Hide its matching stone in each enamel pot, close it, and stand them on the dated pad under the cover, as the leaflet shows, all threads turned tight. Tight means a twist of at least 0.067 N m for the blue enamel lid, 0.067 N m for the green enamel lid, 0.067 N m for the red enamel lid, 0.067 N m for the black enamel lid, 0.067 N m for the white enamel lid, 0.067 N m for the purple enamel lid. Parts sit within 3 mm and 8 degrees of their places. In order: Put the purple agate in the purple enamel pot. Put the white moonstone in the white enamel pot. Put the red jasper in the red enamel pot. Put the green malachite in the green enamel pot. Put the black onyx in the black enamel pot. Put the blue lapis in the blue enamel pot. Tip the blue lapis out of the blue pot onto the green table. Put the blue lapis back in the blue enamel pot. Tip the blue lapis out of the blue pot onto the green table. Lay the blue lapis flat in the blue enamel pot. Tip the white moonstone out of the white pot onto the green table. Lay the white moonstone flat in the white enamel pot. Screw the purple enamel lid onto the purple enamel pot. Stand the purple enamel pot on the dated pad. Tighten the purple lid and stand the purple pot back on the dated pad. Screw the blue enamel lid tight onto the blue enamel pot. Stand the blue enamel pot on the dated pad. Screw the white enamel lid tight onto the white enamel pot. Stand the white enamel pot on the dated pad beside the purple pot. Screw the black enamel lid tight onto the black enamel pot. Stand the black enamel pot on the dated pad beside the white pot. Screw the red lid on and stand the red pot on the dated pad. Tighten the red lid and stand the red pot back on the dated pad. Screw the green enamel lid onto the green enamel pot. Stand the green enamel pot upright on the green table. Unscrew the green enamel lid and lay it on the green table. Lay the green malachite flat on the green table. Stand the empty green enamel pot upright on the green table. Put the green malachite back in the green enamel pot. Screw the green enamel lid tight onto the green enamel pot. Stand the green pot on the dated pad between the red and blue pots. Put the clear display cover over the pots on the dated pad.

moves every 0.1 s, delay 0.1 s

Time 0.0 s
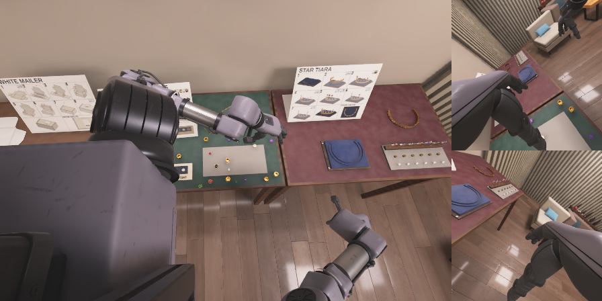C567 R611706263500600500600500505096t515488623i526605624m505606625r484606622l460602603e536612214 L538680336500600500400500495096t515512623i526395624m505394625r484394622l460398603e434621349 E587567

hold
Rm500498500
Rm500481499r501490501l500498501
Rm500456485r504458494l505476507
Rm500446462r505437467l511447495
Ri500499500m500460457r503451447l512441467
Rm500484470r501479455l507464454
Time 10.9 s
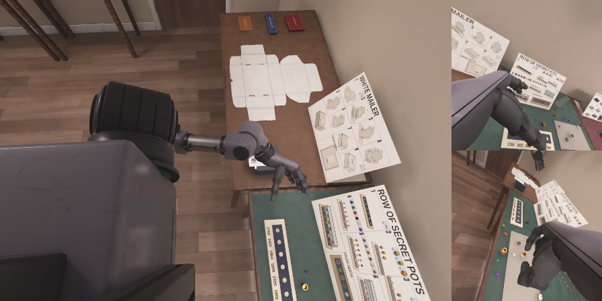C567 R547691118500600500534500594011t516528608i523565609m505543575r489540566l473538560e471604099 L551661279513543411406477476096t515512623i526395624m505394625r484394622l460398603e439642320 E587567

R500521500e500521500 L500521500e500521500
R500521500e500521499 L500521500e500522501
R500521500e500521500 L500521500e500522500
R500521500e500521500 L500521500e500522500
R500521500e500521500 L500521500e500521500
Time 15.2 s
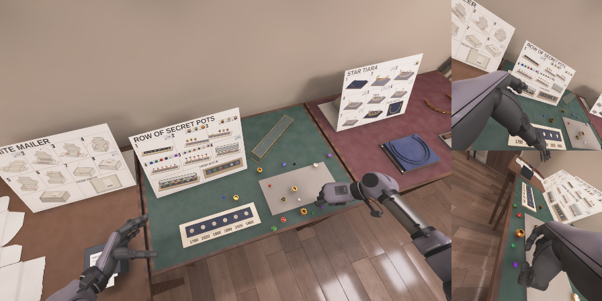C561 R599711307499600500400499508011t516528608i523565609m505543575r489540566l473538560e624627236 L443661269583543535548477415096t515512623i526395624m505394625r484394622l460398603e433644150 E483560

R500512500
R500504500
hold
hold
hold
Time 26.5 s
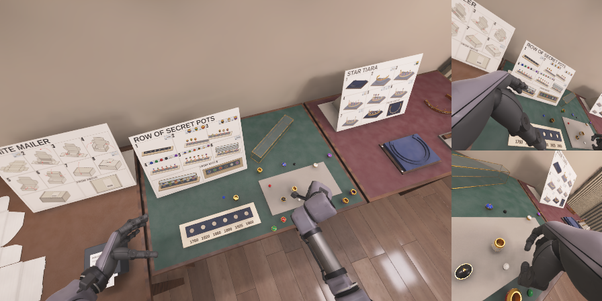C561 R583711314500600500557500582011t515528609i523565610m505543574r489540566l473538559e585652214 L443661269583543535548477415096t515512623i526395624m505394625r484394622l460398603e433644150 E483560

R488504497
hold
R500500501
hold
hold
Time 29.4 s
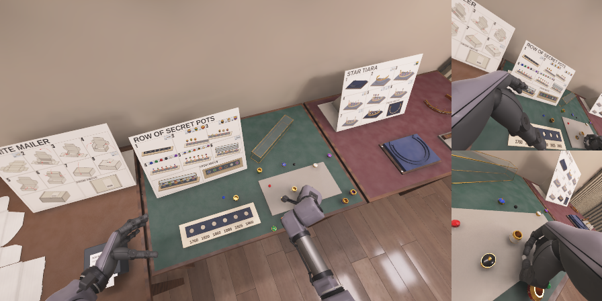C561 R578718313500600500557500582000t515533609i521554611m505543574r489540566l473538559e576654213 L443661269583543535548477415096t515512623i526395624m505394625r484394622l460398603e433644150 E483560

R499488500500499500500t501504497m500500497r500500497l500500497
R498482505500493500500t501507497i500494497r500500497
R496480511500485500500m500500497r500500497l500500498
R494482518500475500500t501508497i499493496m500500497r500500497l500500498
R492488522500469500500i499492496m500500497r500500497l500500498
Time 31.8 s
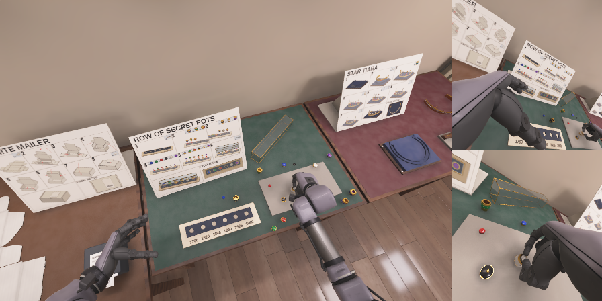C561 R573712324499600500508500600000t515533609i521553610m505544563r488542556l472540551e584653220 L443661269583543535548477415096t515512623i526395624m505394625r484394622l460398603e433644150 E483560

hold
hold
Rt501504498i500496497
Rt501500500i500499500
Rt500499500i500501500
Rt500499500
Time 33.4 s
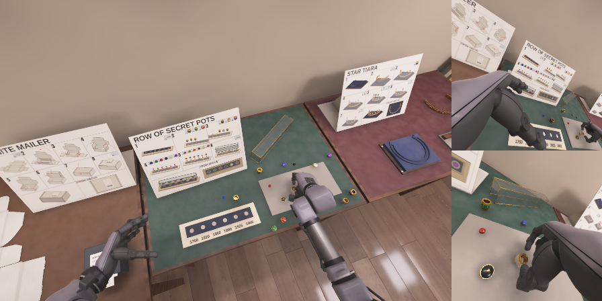C561 R573712324499600500508500600016t515524608i523566610m505543573r489540565l473538559e584653220 L443661269583543535548477415096t515512623i526395624m505394625r484394622l460398603e433644150 E483560

R504479509r500500501
R510474520
R513477527
R513484528
R508494518
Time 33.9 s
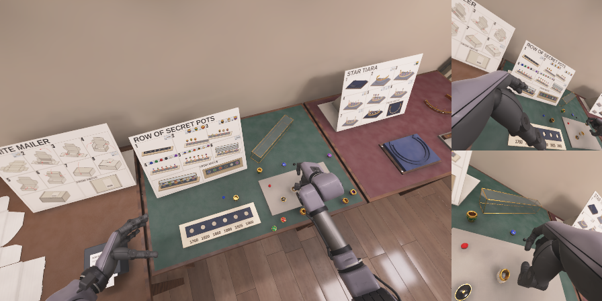C561 R577702333499600500508500600012t515528608i523565610m505543574r489540566l473537559e589651226 L443661269583543535548477415096t515512623i526395624m505394625r484394622l460398603e432644150 E483560

R504498508
hold
hold
hold
R489503498500496500500
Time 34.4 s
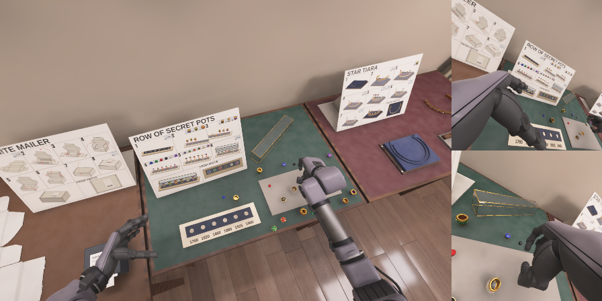C561 R579701336499600500508500600012t515528608i523565610m505543574r489540566l473537559e590650231 L443661269583543535548477415096t515512623i526395624m505394625r484394622l460398603e433644150 E483560

R477507496500489500500
R463512493500480500500
R455515491500472500500
R450516490500467500500
R451517490500467500500
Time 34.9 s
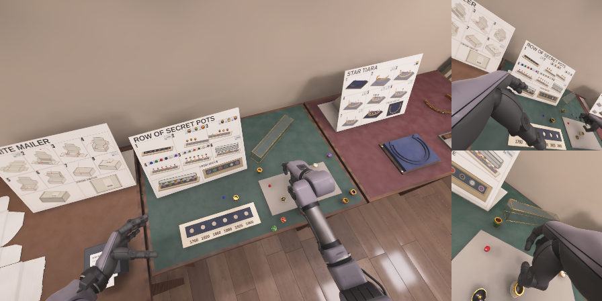C561 R563706333500600500476500597012t515528608i523565610m505543574r489540566l473537559e583652230 L443661269583543535548477415096t515512623i526395624m505394625r484394622l460398603e433644150 E483560

R460516492500474501500
R472514494500484501500
R486508497500492501500
R495503499
hold
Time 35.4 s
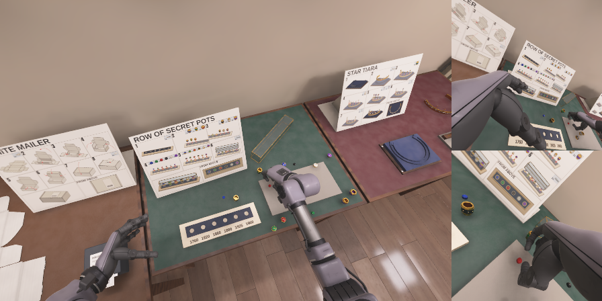C561 R548712330500600500446500584012t515528608i523565610m505543574r489540566l473537559e573654231 L443661269583543535548477415096t515512623i526395624m505394625r484394622l460398603e433644150 E483560

hold
hold
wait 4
R500504500
R500508500500500499500
R499511500
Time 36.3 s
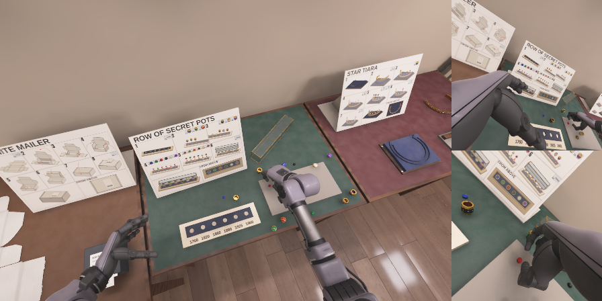C561 R548714330500600500446500584012t515528608i523565610m505543574r489540566l473537559e573654231 L443661269583543535548477415096t515512623i526395624m505394625r484394622l460398603e433644150 E483560

R499510500
R500509500
R500507500
R500506500
R500504500
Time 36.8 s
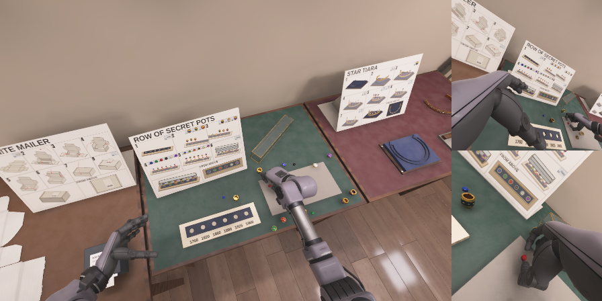C561 R548718330500600500446500584012t515528608i523565610m505543574r489540566l473537559e572654232 L443661269583543535548477415096t515512623i526395624m505394625r484394622l460398603e433644150 E483560

R500502500
Rt500499500
Rt501502499i500497499m500500499r500500499
Rt501505499i500495498m500500497r500500497l500500498
Rt501506499i500494498
R500499500t500505499i499495499m500500497r500500497l500500497
R500496500t500504499m500500497r500500497
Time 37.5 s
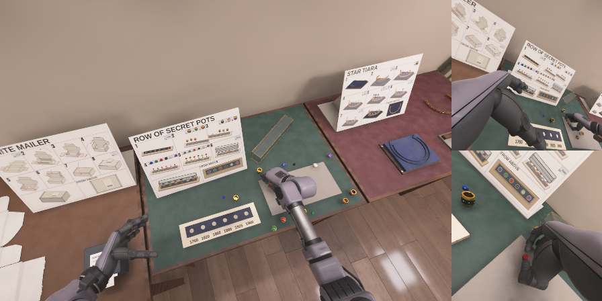C561 R548719330500600500446500584006t516531607i522560608m505544572r489540564l473538558e572654232 L443661269583543535548477415096t515512623i526395624m505394625r484394622l460398603e433644150 E483560

Rt500503499i500497499m500500497r500500497l500500498
Rt500503499i500497499m500500497r500500497l500500498
Rt499497502i500503502m500500506r500500505l500500504
Rt500499501i500501501m500500506l500500504
Rt500503500i500497500m500500502r500501503l500501501
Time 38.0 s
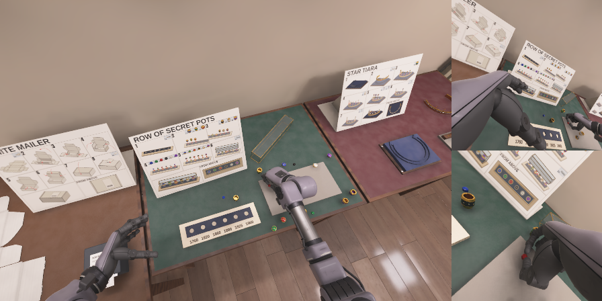C561 R548718330500600500446500584000t516535607i522557607m505543569r489540561l473537556e572654232 L443661269583543535548477415096t515512623i526395624m505394625r484394622l460398603e433644150 E483560

Rt501506498i500494498m500500497r500500497l500500497
Rt500501501i500501501m500500501r500500501l500500501
Ri500501501
Rt500503499i500498499m500500501r500500501l500500501
Rm500500497r500500497l500500498
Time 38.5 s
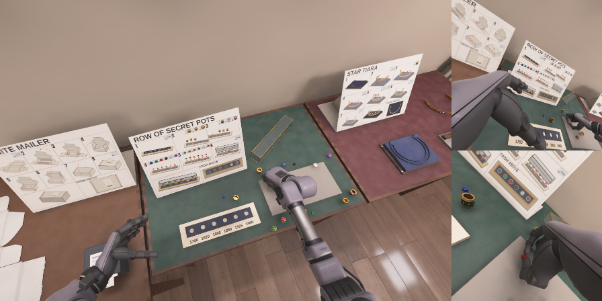C561 R548718330500600500446500584000t516536608i522557609m505543573r489540565l473538559e572654232 L443661269583543535548477415096t515512623i526395624m505394625r484394622l460398603e433644150 E483560

Rt500503499i500497499
Rt501504499m500500497r500500497l500500498
Ri500496498m500500497r500500497l500500498
Rt501505498i500495498m500500497l500500498
R500500500t501506498m500500497r500501497l500500498
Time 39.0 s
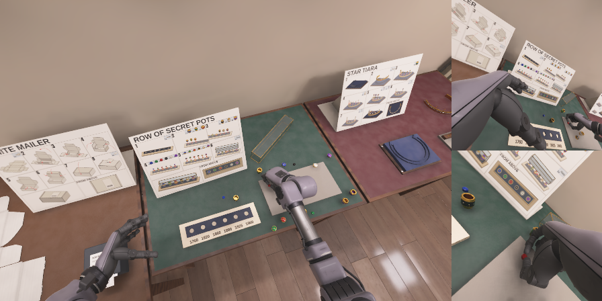C561 R548718330500600500446500584000t515536608i522557609m505543569r489540561l473538556e572654232 L443661269583543535548477415096t515512623i526395624m505394625r484394622l460398603e433644150 E483560

R500495500m500500497l500501498
R501489499i500494497m500500497r500501498l500501498
R507483494500502500500t501507497r500501498l500501498
R515482487500504500500m500501498l500501498
R526486476500508500500
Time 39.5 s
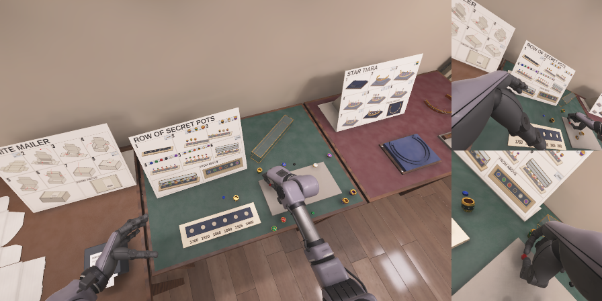C561 R549714329500600500447500585000t515536608i522557609m505543564r488541557l473539553e574654230 L443661269583543535548477415096t515512623i526395624m505394625r484394622l460398603e433644150 E483560

R536490468500512500500m500501499r500501499l500501499
R541494463500515500500
R542496462500516500500
R541498464500516500500
R538501467500514500500
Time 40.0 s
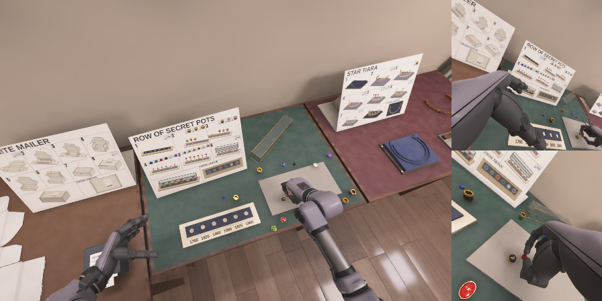C561 R566708313500600500466500594000t515536608i522557609m505545563r488543556l472540551e591650212 L443661269583543535548477415096t515512623i526395624m505394625r484394622l460398603e432644150 E483560

R531505473500510500500
R521508481500507500500
R510506490
hold
hold
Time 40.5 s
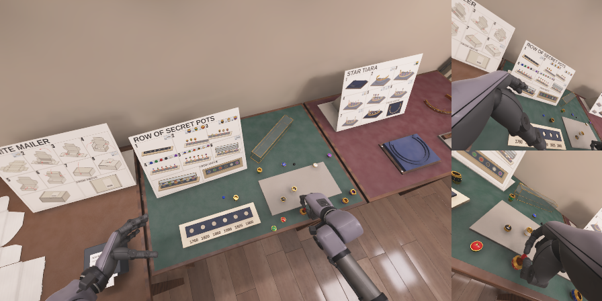C561 R580710302500600500482500598000t515536608i522557609m505545563r488543556l472540551e603642201 L443661269583543535548477415096t515512623i526395624m505394625r484394622l460398603e432644150 E483560

R500500500
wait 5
R501503500
R501506500
R500507500499500501500
R500506500
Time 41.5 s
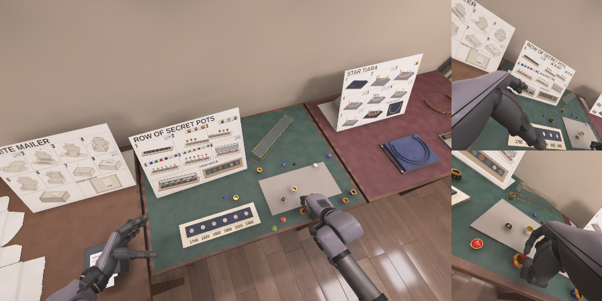C561 R580712301500600500482500598000t515536608i522557609m505545563r488543556l472540551e603642201 L443661269583543535548477415096t515512623i526395624m505394625r484394622l460398603e433644150 E483560

R501504500500500500500
R500504500
R500503500
R500502500
hold
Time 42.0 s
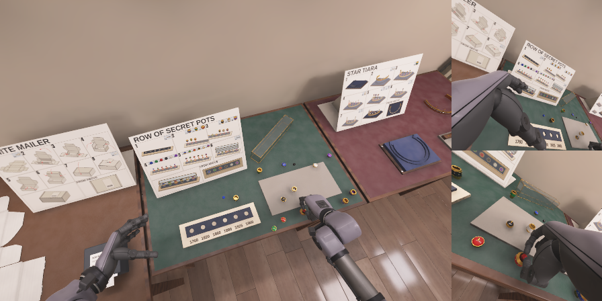C561 R580714301500600500482500598000t515536608i522557609m505545563r488543556l472540551e602643202 L443661269583543535548477415096t515512623i526395624m505394625r484394622l460398603e433644150 E483560

hold
hold
hold
Rt502504498i500497498
Rt500499500i500499500
Ri500501500
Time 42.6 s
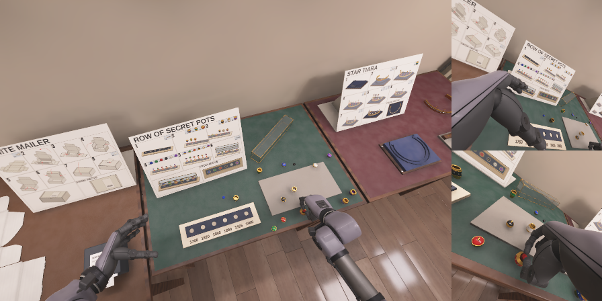C561 R580714301500600500482500598000t515536608i522557609m505545563r488543556l472540551e602643201 L443661269583543535548477415096t515512623i526395624m505394625r484394622l460398603e433644150 E483560

hold
Rt500498500i500502500m500500501r500500501l500500501
Rt500495500i500505500m500499505r500499505l500499504
Rt500493500i501507500m500498507l500499504
Rm500499507r500499505l500499505
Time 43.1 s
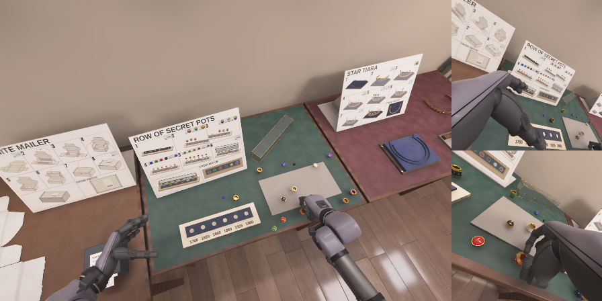C561 R580714301500600500482500598003t515534608i522559609m505544565r488542557l472539552e602643201 L443661269583543535548477415096t515512623i526395624m505394625r484394622l460398603e433644150 E483560

Rm500500506r500499505l500499504
Rr500499504l500499504
Rr500499503
Rm500500501
R500496501
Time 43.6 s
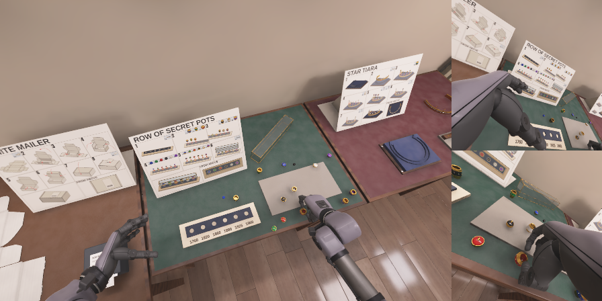C561 R580714301500600500482500598011t515528608i523565609m505543574r489540565l473538559e602643201 L443661269583543535548477415096t515512623i526395624m505394625r484394622l460398603e433644150 E483560

R501488502r500500501
R507479508
R516474518
R520477523
R519485523
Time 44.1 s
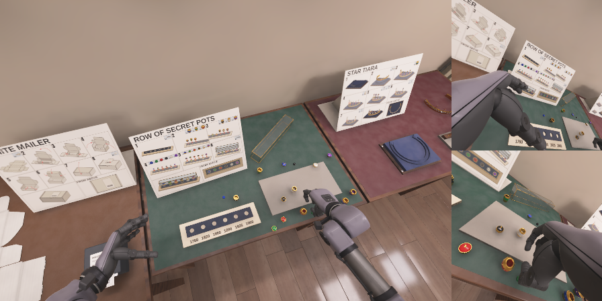C561 R584706306500600500482500598011t515528608i523565609m505543574r489540566l473538559e609640205 L443661269583543535548477415096t515512623i526395624m505394625r484394622l460398603e433644150 E483560

R513494516
R506498507
hold
hold
hold
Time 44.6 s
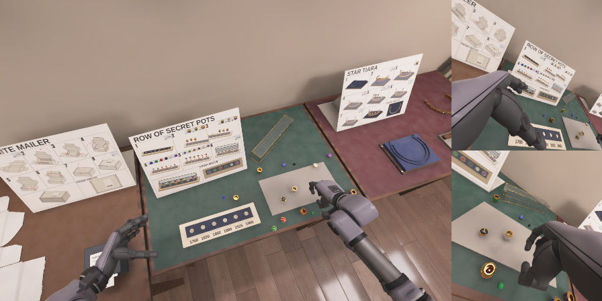C561 R589703312500600500482500598011t515528608i523565609m505543574r489540566l473538559e616636212 L443661269583543535548477415096t515512623i526395624m505394625r484394622l460398603e433644150 E483560

hold
R501504497500506500500
R501508493500513500500
R501511489500522500500
R502512488500528500500
R502513487500533500500
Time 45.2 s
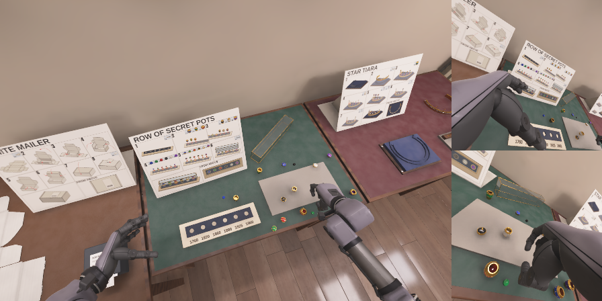C561 R589705309500600499498501600011t515528608i523565609m505543574r489540566l473538559e611639208 L443661269583543535548477415096t515512623i526395624m505394625r484394622l460398603e433644150 E483560

R502513487500534499500
R502513487500533499500
R502512488500531499500
R502511490500525500500
R502509492500518500500
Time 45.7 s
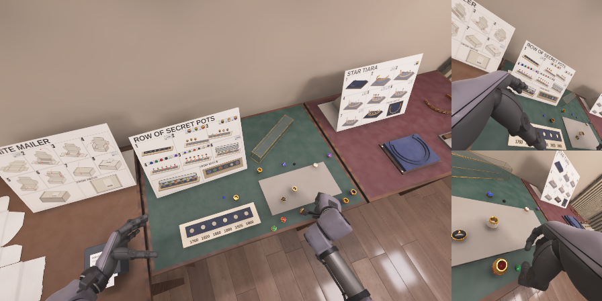C561 R590712302499600500554501584011t515528608i523565609m505543574r489540566l473538559e594647203 L443661269583543535548477415096t515512623i526395624m505394625r484394622l460398603e433644150 E483560

R501505495500510499500
hold
hold
hold
hold
hold
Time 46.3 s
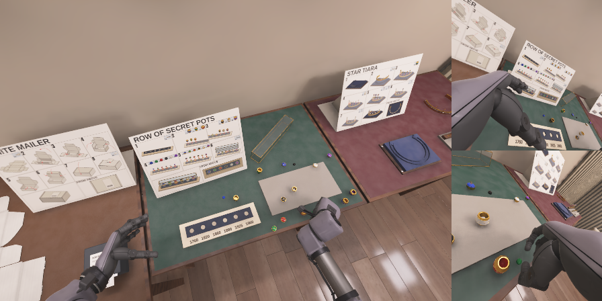C561 R591714300500600500567500574011t515528608i523565609m505543574r489540566l473538559e589649203 L443661269583543535548477415096t515512623i526395624m505394625r484394622l460398603e433644150 E483560

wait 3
R500504500
R500508500
R500511499
R500511500
R500509500
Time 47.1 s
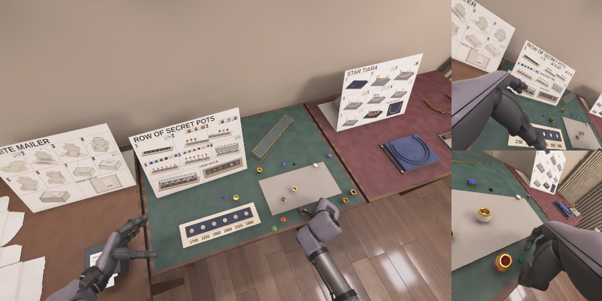C561 R591718300500600500567500574011t515528608i523565609m505543574r489540566l473538559e588650203 L443661269583543535548477415096t515512623i526395624m505394625r484394622l460398603e433644150 E483560

R499507500
R500505500
R500505500
hold
hold
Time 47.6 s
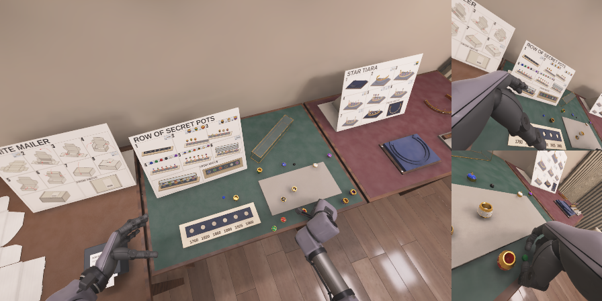C561 R591721300500600500567500574011t515528608i523565609m505543574r489540566l473538559e587650204 L443661269583543535548477415096t515512623i526395624m505394625r484394622l460398603e433644150 E483560

hold
R500499499t501503501i500497501
R500497499t501504501i500496501
Rt500504500i499495500
Rt500503500i500495500
Rt500502500i500495500
Rt500502500i499495500
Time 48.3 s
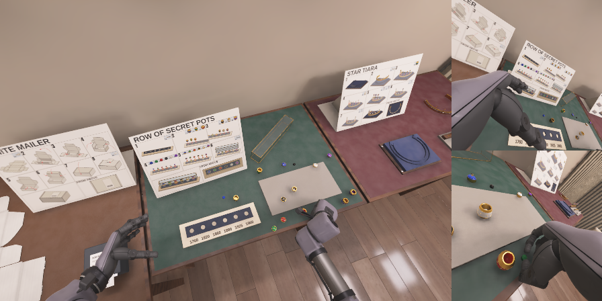C561 R591720300500600500567500574004t515532609i522559610m505543574r489540566l473538559e587650203 L443661269583543535548477415096t515512623i526395624m505394625r484394622l460398603e433644150 E483560

Rt500503500i500495500
Rt500504500
R500499500t500501498i500498498r500500499
R500495500t501503497i500496497m500500498r500500498l500500498
R500490501m500500497r500500497
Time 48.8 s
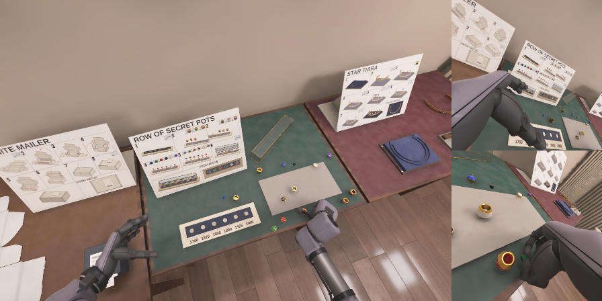C561 R591720300500600500567500574000t515534609i522555610m505543574r489540566l473538559e587650203 L443661269583543535548477415096t515512623i526395624m505394625r484394622l460398603e433644150 E483560

R500485505501501500500t501506498i499495498m500500497r500500497l500500497
R499482512501502500500m500500497r500500497
R498481524500505500500t501504499i500497499m500500497r500500497l500500498
R498481536499508500500m500500497r500500497l500500498
R497483544500510500500i500497498r500501498l500501498
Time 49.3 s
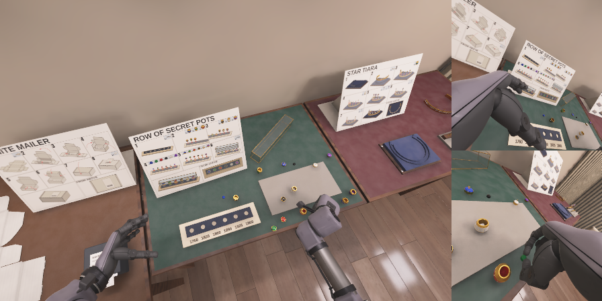C561 R591712305500600501570500572000t515534609i521554610m505543569r489540561l473538556e588650207 L443661269583543535548477415096t515512623i526395624m505394625r484394622l460398603e433644150 E483560

R497485547500511500500t501504498m500501498
R497487546500511500500
R497489542500510500500
R498493533500507499500
R498496523500504499500
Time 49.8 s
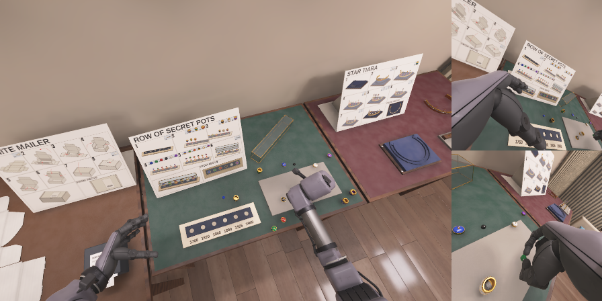C561 R589705327499600500582501558000t515534609i521554610m505544566r488541559l473539554e580653231 L443661269583543536548477415096t515512623i526395624m505394625r484394622l460398603e433644150 E483560

R499499511
R500499505500501500500
R500500500
R500500500
hold
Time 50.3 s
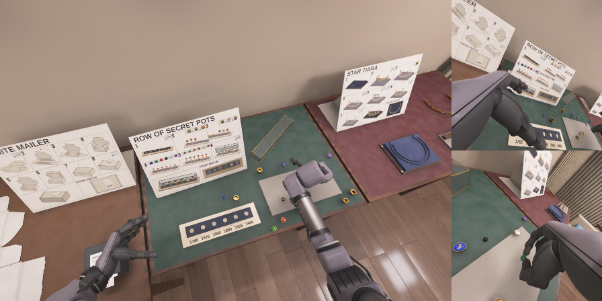C561 R588704334500600500584500554000t515534609i521554610m505544566r488541559l473539554e577652238 L443661269583543535548477415096t515512623i526395624m505394625r484394622l460398603e433644150 E483560

B504506500
B511518500
B518531500
B525542500
B529550500
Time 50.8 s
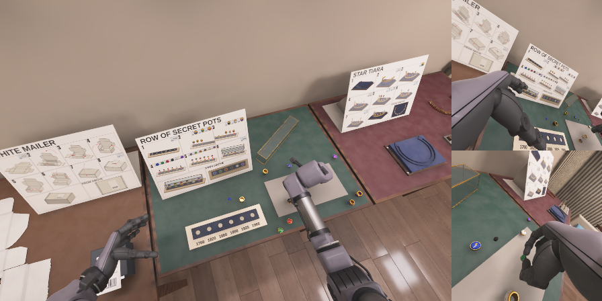C560 R587704333500600500584500554000t515534609i521554610m505544566r488541559l473539554e577653237 L442661269583543535548477415096t515512623i526395624m505394625r484394622l460398603e433644150 E483560

B532553500
B533554500
B530550500
B526544500
B521536500
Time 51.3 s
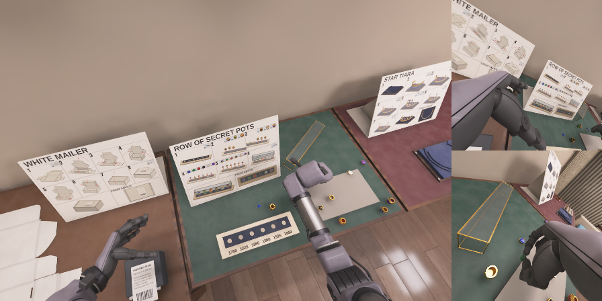C560 R582702330500600500585500553000t515534609i521554610m505544566r488541559l473539554e569651234 L436659266583543535547477415096t515512623i526395624m505394625r484394622l460398603e424642148 E483560

B515524500
B507511500
hold
hold
hold
